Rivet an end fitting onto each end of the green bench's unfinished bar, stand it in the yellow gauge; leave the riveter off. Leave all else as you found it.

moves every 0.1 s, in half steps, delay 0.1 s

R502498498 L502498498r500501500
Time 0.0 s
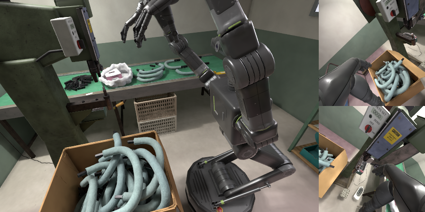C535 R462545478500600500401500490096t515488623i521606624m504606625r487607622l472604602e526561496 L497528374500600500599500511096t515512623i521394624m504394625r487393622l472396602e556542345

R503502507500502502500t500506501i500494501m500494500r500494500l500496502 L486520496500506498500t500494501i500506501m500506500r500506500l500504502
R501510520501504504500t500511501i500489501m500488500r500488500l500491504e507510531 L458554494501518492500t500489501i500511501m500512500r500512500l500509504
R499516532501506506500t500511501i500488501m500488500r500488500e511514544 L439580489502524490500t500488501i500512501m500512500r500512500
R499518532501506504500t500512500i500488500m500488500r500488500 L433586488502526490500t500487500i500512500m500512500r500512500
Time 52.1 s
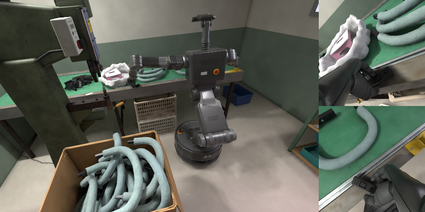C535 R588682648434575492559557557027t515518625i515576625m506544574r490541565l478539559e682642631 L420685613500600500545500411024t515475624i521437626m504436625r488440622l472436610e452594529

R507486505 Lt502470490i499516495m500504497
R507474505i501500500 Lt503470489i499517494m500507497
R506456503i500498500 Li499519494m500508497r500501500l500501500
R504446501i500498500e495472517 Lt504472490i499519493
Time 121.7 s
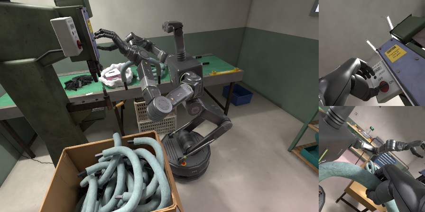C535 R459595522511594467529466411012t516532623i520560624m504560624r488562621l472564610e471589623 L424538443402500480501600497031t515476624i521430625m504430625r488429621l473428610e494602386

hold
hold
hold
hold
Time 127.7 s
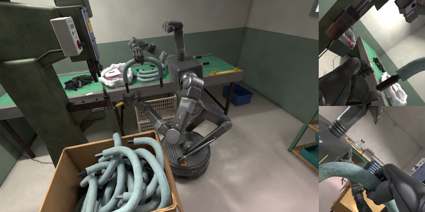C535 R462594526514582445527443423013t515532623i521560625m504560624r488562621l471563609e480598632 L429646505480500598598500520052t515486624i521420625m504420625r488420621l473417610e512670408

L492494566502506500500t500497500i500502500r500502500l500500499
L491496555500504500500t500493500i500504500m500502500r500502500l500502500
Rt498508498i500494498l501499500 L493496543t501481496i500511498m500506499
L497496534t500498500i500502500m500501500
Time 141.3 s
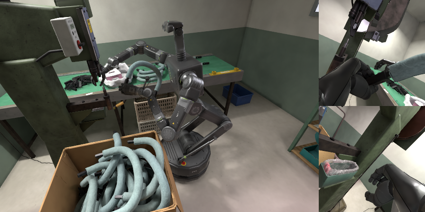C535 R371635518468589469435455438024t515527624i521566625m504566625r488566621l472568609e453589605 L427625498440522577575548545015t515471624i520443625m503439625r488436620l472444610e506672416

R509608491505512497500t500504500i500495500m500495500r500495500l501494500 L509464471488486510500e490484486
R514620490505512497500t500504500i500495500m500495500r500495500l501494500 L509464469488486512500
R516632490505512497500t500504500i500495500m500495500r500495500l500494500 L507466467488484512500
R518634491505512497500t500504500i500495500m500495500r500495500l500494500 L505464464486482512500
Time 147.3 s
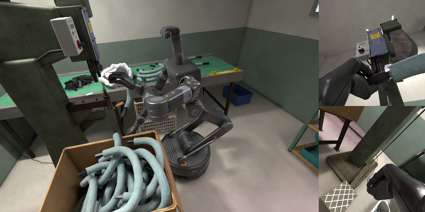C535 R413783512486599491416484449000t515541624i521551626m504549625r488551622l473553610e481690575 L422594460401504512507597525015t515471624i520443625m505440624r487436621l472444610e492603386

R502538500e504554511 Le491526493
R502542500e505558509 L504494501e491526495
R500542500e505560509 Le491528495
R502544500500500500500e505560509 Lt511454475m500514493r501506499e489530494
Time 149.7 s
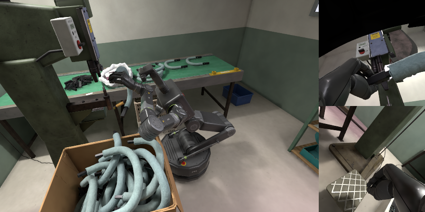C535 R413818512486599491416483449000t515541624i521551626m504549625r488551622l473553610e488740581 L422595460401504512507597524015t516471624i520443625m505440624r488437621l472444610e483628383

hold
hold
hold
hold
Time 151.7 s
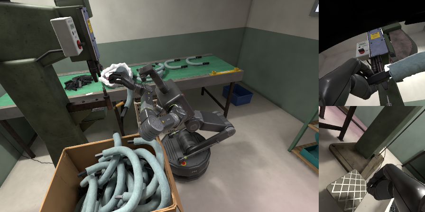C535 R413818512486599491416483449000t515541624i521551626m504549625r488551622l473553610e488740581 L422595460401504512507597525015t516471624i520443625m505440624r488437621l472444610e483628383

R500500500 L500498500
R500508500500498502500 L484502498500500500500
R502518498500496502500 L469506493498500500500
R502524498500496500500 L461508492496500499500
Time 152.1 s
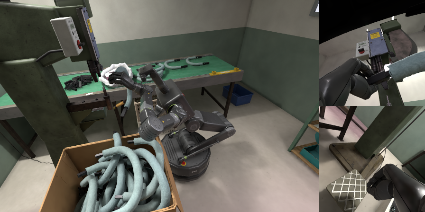C535 R413820512485598491417483448000t515541624i521551626m504549625r488551622l473553610e488741580 L419596460401504512507597523015t516471624i520443625m505440624r488437621l472444610e482630382

R503524496500496500500 L461506492494500499500
R502522498500496500500 L463504492494502499500e501512494
R502522498500496500500 L467504493496502499500
R502524498500496500500 L471504493
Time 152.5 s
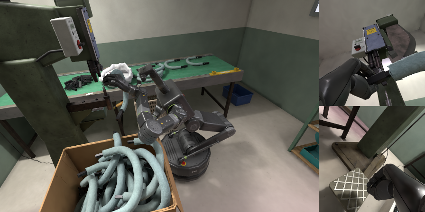C535 R413825512486599491418483445000t515541624i521551626m504549625r488551622l473553610e486741578 L411597458401505512508598518015t516471624i520443625m505440624r488437621l472444610e482633381

R503524496500496502500 L473504494500500500500i499520491m499513494r501507497
R502524498500496502500 L475502494
R502522498500496500500 L479502495
R502522498500496500500 L478502497
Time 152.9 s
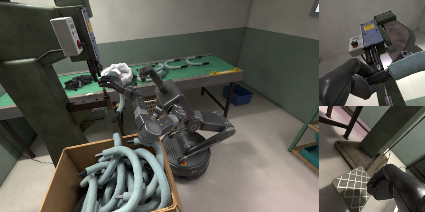C535 R413830511485598490420482443000t515541624i521551626m504549625r488551622l473553610e485742575 L406599457401506512508598517015t517471624i523443625m503440624r488438620l472444610e480635381

R503520496500496500500 L480502497
R502514498 L488500498
L498498500m502512495r500505498
hold
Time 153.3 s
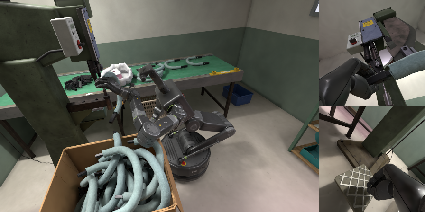C535 R414834511486598490421483441000t515541624i521551626m504549625r488551622l473553610e484743573 L402600456401506512508598517015t517471624i523443625m503440624r488438620l472444610e479636381

hold
Lt508454475m500513494
hold
hold
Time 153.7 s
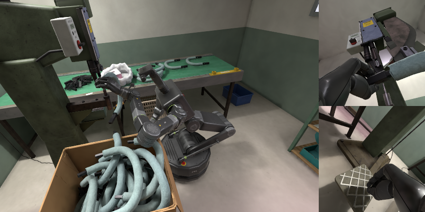C535 R414834511486598490421483441000t515541624i521551626m504549625r488551622l473553610e484743573 L402600456401505512507598517015t517471624i524443625m503440625r488437620l472444610e479636381

R498498502 L504496503
hold
hold
L502496502
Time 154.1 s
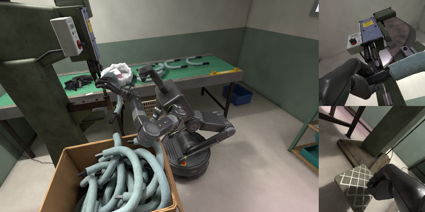C535 R413834511486598490421483441000t515541624i521551626m504549625r488551622l473553610e484742573 L402600456401505512507598517015t517471624i524443625m503440625r488437620l472444610e479636381

Li496521490
hold
hold
hold
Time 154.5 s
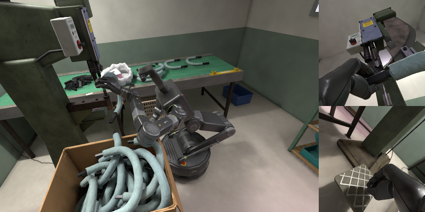C535 R413834511486598490421483441000t515541624i521551626m504549625r488551622l473553610e484742573 L402599456401505512507598517015t516471624i522443625m503440625r488437620l472444610e478636381

hold
L500498498502502498500
L499498496500504498500e509502491
L499500496e509498495
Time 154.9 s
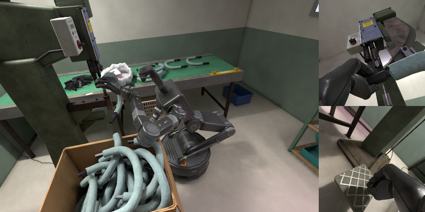C535 R413834511486598490421483441000t515541624i521551626m504549625r488551622l473553610e484742572 L402600456401506513508598517015t516471624i522443625m503440625r488437620l472444610e479636381

L502502500e502498500
L500506502e496506499
L502504502
L504502501
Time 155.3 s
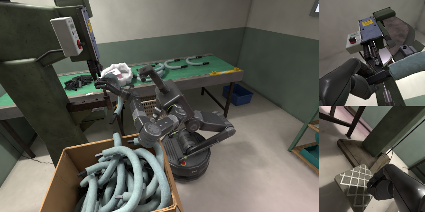C535 R413834511486599490421483441000t515541624i521551626m504549625r488551622l473553610e484743573 L401601456401506514509598516015t516471624i522443625m503440625r488437620l472444610e480637380

L504502501
L500502500
hold
L502498502t508454475m502514493
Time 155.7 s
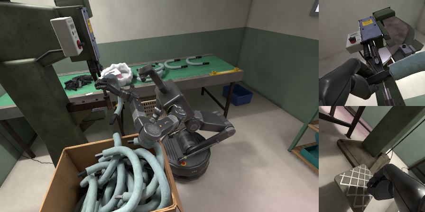C535 R413834511486598490421483441000t515541624i521551626m504549625r488551622l473553610e484743573 L401602456401506514509598516015t516471624i522443625m503440625r488437620l472444610e480637380

L508498503
hold
L504500501
hold
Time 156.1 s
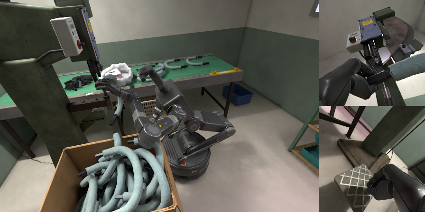C535 R413834511486598490421483441000t515541624i521551626m504549625r488551622l473553610e484743573 L402602456401506514508598516015t516471624i522443625m504440624r488437620l472444610e480637380

L502500502
hold
hold
L502498500
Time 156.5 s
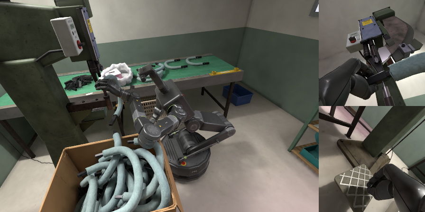C535 R413834511486598490421483441000t515541624i521551626m504549625r488551622l473553610e484743573 L401603456401506514508598516015t516471624i522443625m504440624r488437620l472444610e479638380

hold
hold
hold
hold
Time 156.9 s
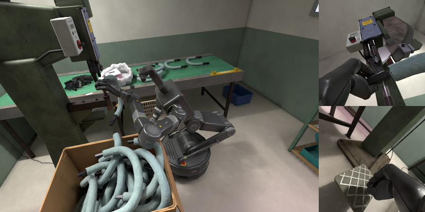C535 R413834511486598490421483441000t515541624i521551626m504549625r488551622l473553610e484743573 L401603456401506514509598516015t516471624i522443625m504440624r488437620l472444610e480638380

hold
hold
hold
hold
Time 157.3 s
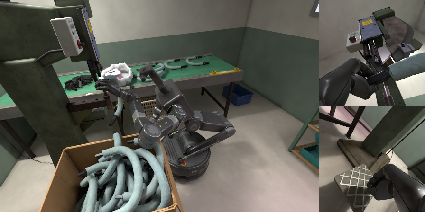C535 R413834511486598490421483441000t515541624i521551626m504549625r488551622l473553610e484743573 L401603456401506514509598516015t516471624i522443625m504440624r488437620l472444610e480638380

hold
hold
hold
hold
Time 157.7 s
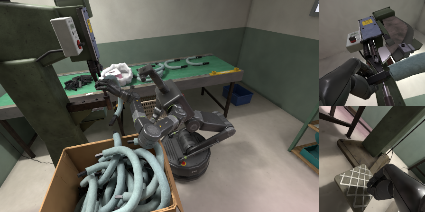C535 R413834511486598490421483441000t515541624i521551626m504549625r488551622l473553610e484743573 L401603456401506514509598516015t516471624i522443625m504440624r488437620l472444610e480638380

hold
hold
hold
hold
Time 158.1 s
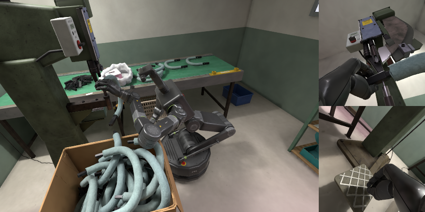C535 R413834511486598490421483441000t515541624i521551626m504549625r488551622l473553610e484743573 L401603456401506514509598516015t516471624i522443625m504440624r488437620l472444610e480638380

hold
hold
hold
Lr500505499
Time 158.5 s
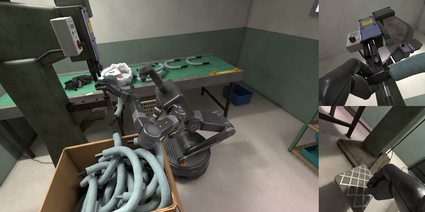C535 R413834511486598490421483441000t515541624i521551626m504549625r488551622l473553610e484743573 L401603456401506514509598516015t516471624i522443625m504440624r488437620l472444610e480638380

hold
hold
hold
Lr501507498
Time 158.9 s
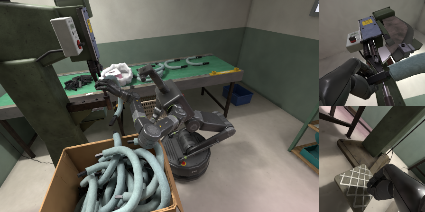C535 R413834511486598490421483441000t515541624i521551626m504549625r488551622l473553610e484743573 L401603456401506514509598516015t515471624i522443625m504439624r488436621l472444610e480638380

hold
R500502500 L502502502
R500508500 L504508501500500498500
R500512500 L502512500
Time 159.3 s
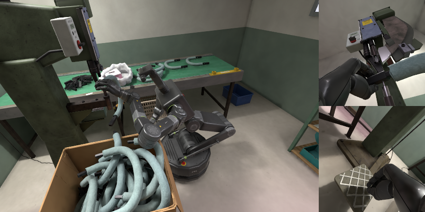C535 R413834511486598490421483441000t515541624i521551626m504549625r488551622l473553610e483743572 L401604456401506514509598516015t515471624i522443625m504440624r488437621l472444610e479638380

R502514500 L502508500
R500514500 L502506502
R500516502 L504504503
R500518500 L504502501
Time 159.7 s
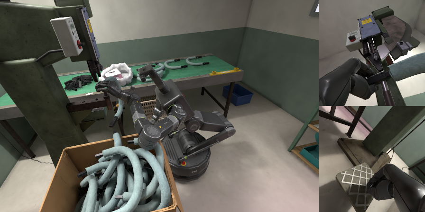C535 R413838511486598490421483441000t515541624i521551626m504549625r488551622l473553610e483743569 L401606456401507514509598516015t516471624i522443625m504439624r488437621l472444610e479639380

R502522500 L502502500
R500526500
R500530500
R502536502500500500500t501504498i500496498m500499499
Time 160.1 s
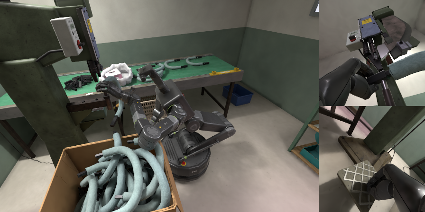C535 R413842510485598489421482441000t515542624i521551626m504550625r488551622l473553610e481743563 L402606455401507514509598516015t516471624i522442625m504440624r488437621l472444610e479640380

R503544505t501508497i499493497m500498498
R501542504t501510497i499491497
R504536503i499492497m500497499e461490435
R504524503t501508497
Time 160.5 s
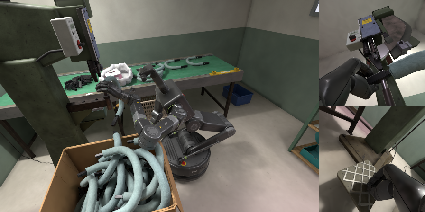C535 R413849511486598489421482441000t515544623i521552626m504550624r488551622l473553610e476743554 L402606455401507514509598516015t517470624i522442625m504439624r488437621l472444610e479640380

R502512502i499492497
R501492506
R501470506
R501450504t502509497i499492497 Li498524489m500515493
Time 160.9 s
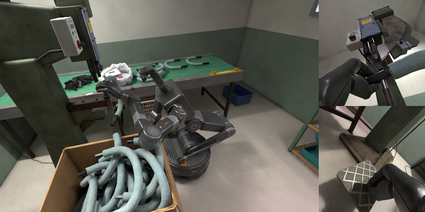C535 R413847511486598489421482441000t514544622i521551626m504549624r488551622l473553610e479743559 L401607455401507514509598516015t517470624i522441626m504439625r489437621l472444610e479640380

R501442504
R501440504
R500434498
R504456499
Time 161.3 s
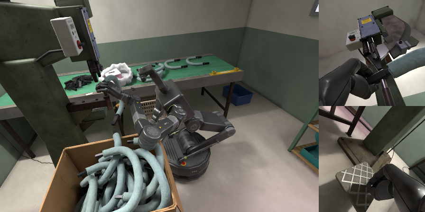C535 R413833511486598490421482441000t515543623i521551626m504549625r488551622l473553610e483742573 L401607456401507514509598515015t516470624i520441626m503439625r488437621l472444610e479640379

L502496500
hold
hold
hold
